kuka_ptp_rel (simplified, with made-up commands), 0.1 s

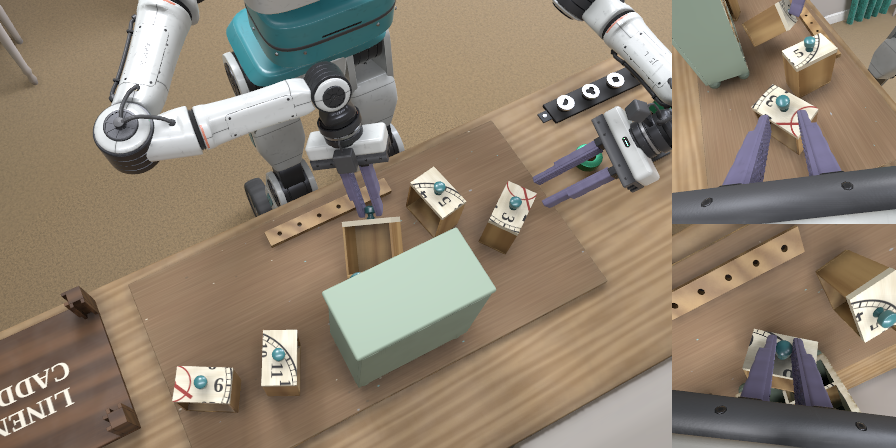R joints 83 40 -88 125 -121 83 -62, 458 -103 121, 43 10 -90, 46 83 31, 20. L joints 71 28 -46 42 -79 102 -89, 577 179 156, -16 -72 -67, -98 21 1, 35. Torso joints 354. Base. Camera 888 -368 1147, -38 18 -91, 44 90 -1

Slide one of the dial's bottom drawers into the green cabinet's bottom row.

R: PTP_REL {A1 -0.01, A2 -1.71, A3 -2.81, A4 0.60, A5 -4.25, A6 1.16, A7 -1.57}
R: GRIP(0.0)
